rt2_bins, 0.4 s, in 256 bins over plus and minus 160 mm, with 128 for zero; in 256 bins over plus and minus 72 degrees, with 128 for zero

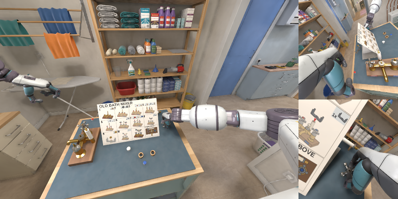R 663 -261 13, 0 0 -100, 100 2 0, 6, tips 24 40 133, 26 78 135, 9 56 79. L 722 501 342, -1 1 -100, -45 89 1, 28, tips 24 -25 134, 25 -92 135, 9 -54 93. Base. Camera 124 -16 707, 79 -15 -59, -18 -98 0

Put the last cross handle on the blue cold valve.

0 128 128 167 128 128 135 255 128 128 128 128 128 128 128 128 128 128 128 128 128 128 128 195 128 128 128 128 128 128 128 128 128 128 128 128
